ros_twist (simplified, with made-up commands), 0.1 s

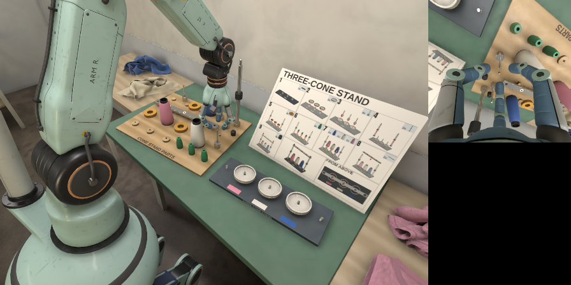R 397 -53 901, 0 0 -100, 8 100 0, 38, tips 0 -27 146, 24 14 147, -23 13 146. Base. Camera -157 -409 1397, 62 42 -66, 55 -84 -1

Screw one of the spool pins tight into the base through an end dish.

twist: {linear: {x: -0.013, y: 0.001, z: -0.091}, angular: {x: 0.00, y: 0.00, z: 0.00}}
gripper: {position: 0.038}
thumb: {thumb_x: 0.000, thumb_y: 0.000, thumb_z: 0.000}
index: {index_x: 0.000, index_y: 0.000, index_z: 0.000}
middle: {middle_x: 0.000, middle_y: 0.000, middle_z: 0.000}
cmd_vel: {linear: {x: 0.000, y: 0.000}, angular: {z: 0.00}}
